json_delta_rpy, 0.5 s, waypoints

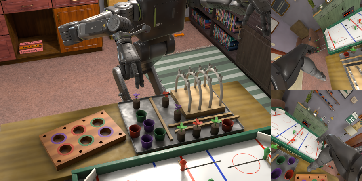R 531 -445 318, 25 -6 -97, 94 -23 26, 96, tips 15 -12 123, 24 105 124, 6 106 125, -10 40 66, -21 39 60. L 599 81 426, 0 0 -100, -100 0 0, 96, tips 15 12 123, 21 -106 124, 4 -106 125, -13 -107 122, -28 -104 102. Base. Camera 1406 -931 979, -71 40 -58, 50 87 -2

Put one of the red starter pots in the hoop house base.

{"right": {"position": {"x": -35.7, "y": 9.3, "z": -41.1}, "rotation": {"roll": 3.4, "pitch": 14.6, "yaw": -7.6}, "thumb": {"thumb_x": -0.2, "thumb_y": 0.3, "thumb_z": 0.1}, "index": {"index_x": -0.8, "index_y": 0.3, "index_z": -0.1}, "ring": {"ring_x": -0.1, "ring_y": 0.1, "ring_z": -0.2}, "little": {"little_x": 0.2, "little_y": 0.0, "little_z": -0.1}}, "left": {"position": {"x": -0.2, "y": -0.2, "z": 0.1}}, "base": {"forward": 0.1, "left": 0.0, "turn_left": 0.0}}
